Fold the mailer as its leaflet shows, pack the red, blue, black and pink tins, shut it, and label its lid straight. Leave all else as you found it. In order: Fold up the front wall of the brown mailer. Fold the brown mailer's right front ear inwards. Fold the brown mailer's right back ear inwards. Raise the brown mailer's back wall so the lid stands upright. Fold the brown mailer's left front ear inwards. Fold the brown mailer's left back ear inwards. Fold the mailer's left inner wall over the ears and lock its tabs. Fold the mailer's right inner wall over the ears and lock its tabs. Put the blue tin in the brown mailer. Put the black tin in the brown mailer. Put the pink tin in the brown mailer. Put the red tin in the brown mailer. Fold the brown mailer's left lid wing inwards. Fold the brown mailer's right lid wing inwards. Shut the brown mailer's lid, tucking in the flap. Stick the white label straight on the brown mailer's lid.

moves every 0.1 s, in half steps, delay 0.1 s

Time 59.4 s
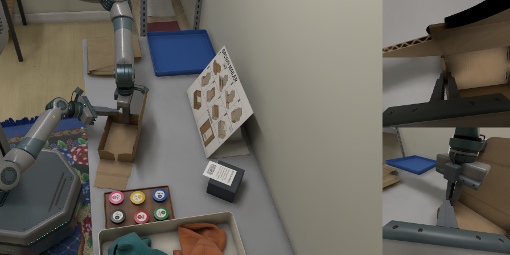C548 R451809547577547544549501413000e370779438 L461822547500600500491500400014e444717620

L501504502
hold
hold
L502506499498500501497
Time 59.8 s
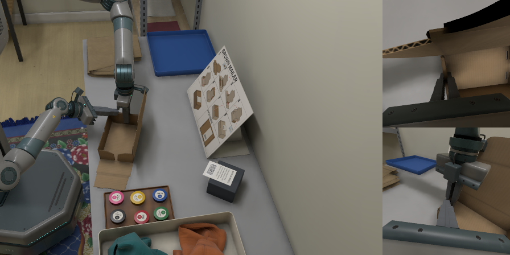C548 R451809547577547544549501413000e370779438 L461822547500600500491500400010e444717620

L502512499498500501506
L502518499
L502526499
L502530499
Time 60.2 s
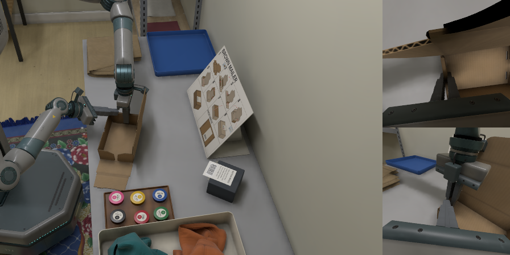C548 R451809547577547544549501413000e370779438 L461822547500600501491501400009e444717620

hold
hold
hold
hold
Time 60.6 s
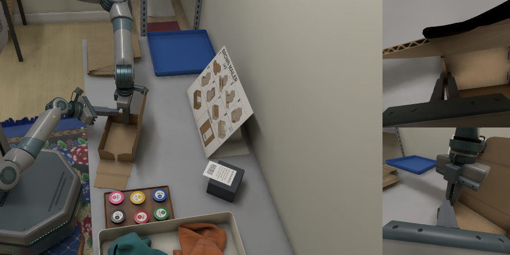C548 R451809547577547544549500413000e370779438 L461822547500600501491501400010e444717620

hold
R492540499 L500512500
R494514499 L500502500498500501510
R496492501 L500500500498500501505
